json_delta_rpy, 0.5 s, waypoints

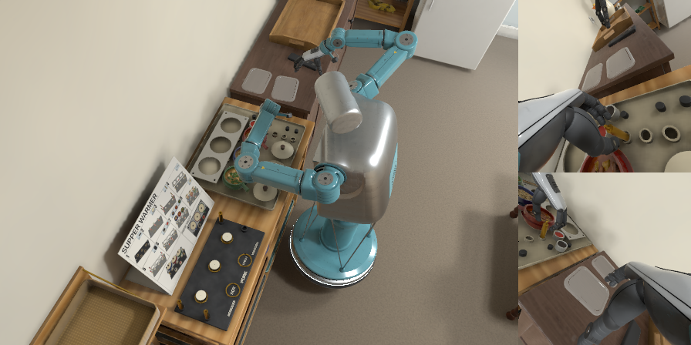R 360 -444 175, 0 0 -100, 99 17 0, 96, tips 15 -12 123, 21 106 124, 4 106 125. L 463 -150 87, 0 0 -100, -50 87 0, 33, tips 15 -23 124, 24 -71 125, 7 -71 125. Base. Camera 97 1104 1579, 17 -54 -82, -94 -34 3

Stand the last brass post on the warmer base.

{"right": {"thumb": {"thumb_x": -0.1, "thumb_y": 0.1, "thumb_z": 0.0}, "index": {"index_x": 0.0, "index_y": -0.1, "index_z": 0.0}}, "left": {"position": {"x": -0.6, "y": 0.1, "z": -41.7}, "rotation": {"roll": -0.1, "pitch": -0.1, "yaw": 0.0}, "grip": 0.22, "thumb": {"thumb_x": 0.1, "thumb_y": -5.5, "thumb_z": 0.1}, "index": {"index_x": 0.0, "index_y": 7.8, "index_z": 0.0}, "middle": {"middle_x": 0.0, "middle_y": 7.8, "middle_z": 0.0}}, "base": {"forward": 0.0, "left": -0.1, "turn_left": 0.0}}
